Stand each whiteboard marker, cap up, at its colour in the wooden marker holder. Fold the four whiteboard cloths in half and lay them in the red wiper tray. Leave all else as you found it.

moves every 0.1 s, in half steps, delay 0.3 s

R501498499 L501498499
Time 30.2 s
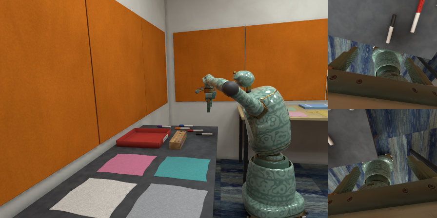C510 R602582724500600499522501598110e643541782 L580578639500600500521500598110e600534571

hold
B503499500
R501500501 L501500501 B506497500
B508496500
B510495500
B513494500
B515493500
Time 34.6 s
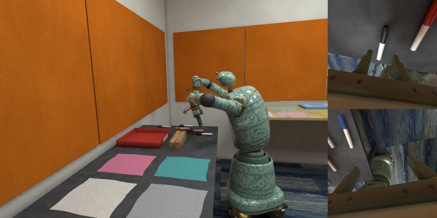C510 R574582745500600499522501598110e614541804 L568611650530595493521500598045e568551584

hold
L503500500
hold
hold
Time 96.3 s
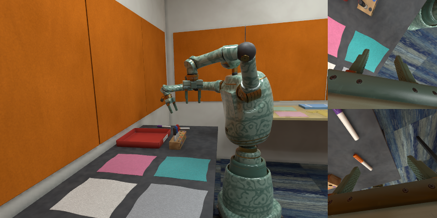C510 R518595729534593485540500592110e574540747 L541551556500600500600500503059e602486517

B524520519
B523519518
B522518517
B521517517
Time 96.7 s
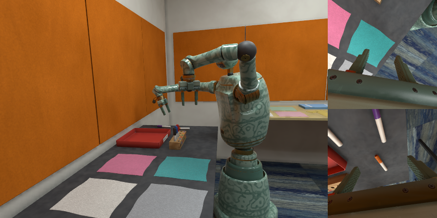C510 R502595712535593487535500594110e556540733 L535551540501600500600499508059e598486505

B519516515
B517514513
B515513512
B513511510
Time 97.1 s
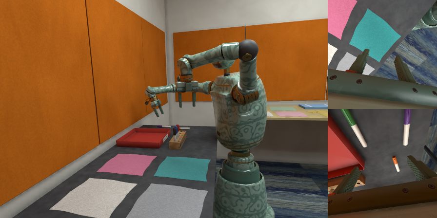C510 R488595696536593489530500595110e541540720 L530551526500600500599499514059e595486494

B511508508
B508506506
B505504504
hold
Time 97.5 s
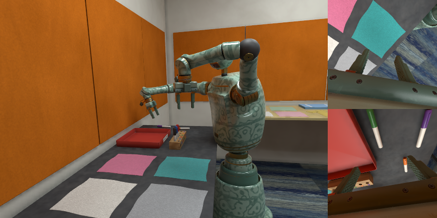C510 R480594684536593490526500596110e531540710 L528551516500600500599499517059e593486486

hold
hold
R500504503500500500492
R499508504500500500469
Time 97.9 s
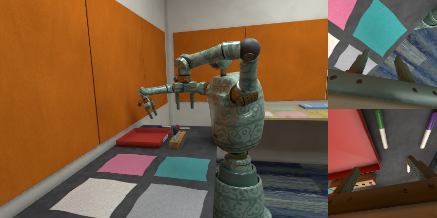C510 R477594681536593491525500597110e527540706 L527551514500600501598499518059e592486484

R499516507
R497526511500500500472
R494538514
R494546514500500500489
